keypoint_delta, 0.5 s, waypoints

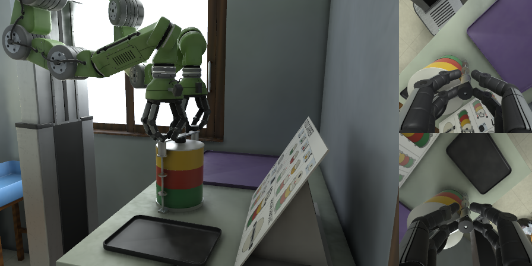R -90 160 794, 0 100 0, -85 0 -52, 16, tips 19 -17 145, 18 15 145, -18 20 146, -18 -19 146. L -23 159 967, 0 100 0, 85 0 52, 15, tips 18 16 145, 18 -15 145, -18 -20 146, -18 19 146. Base. Camera 384, 0 19 98, 100 -1 0

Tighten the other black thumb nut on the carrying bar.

R482499500491500470509500531t500505498i500493497m500488495r500512496 L518499500491500471510500530t500495498i500507497m500512495r500487495 B500500500
